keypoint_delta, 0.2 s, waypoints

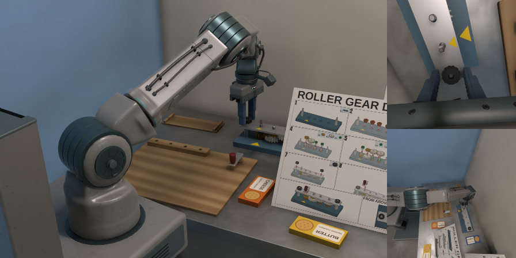R 131 687 1449, 0 100 0, -65 0 -76, 38. Base. Camera 765, -2 44 90, 100 5 0

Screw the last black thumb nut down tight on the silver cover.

R500500500474500513526500488 B500500500
